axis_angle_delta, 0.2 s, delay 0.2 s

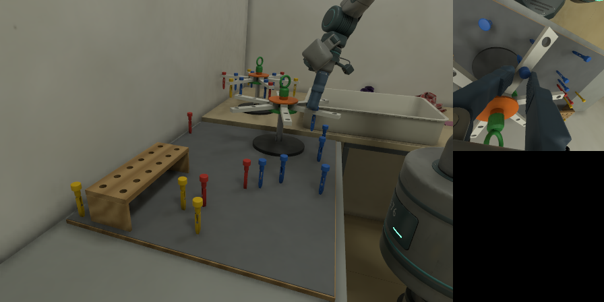R 374 -253 180, 19 28 -94, 8 95 30, 27. Base. Camera 485 648 409, 15 -90 -41, -98 -18 3

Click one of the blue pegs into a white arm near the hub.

position: 0.0 0.1 1.1; rotation: 0.16 0.50 0.85 0.1; gripper: 2.8
base: 0.0 0.0 0.0
